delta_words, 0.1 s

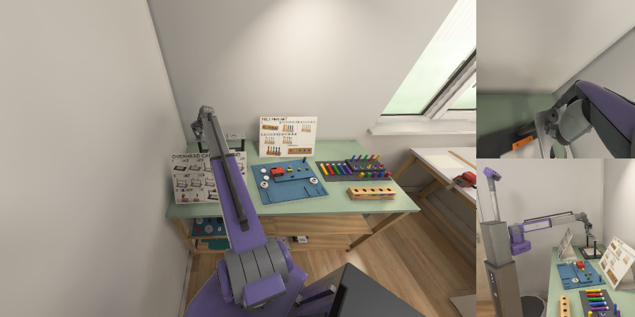R -264 621 870, 0 100 0, -76 0 65, 8, tips 15 28 122, 17 65 123, 7 35 81, -8 30 73, -18 31 64. Base. Head -49 44. Camera 1667, 0 69 72, 100 0 0

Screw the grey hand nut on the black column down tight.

R right 0 tipaway 0 open 4t501496500i499504500m500500500r500500500l500500500 B500500500
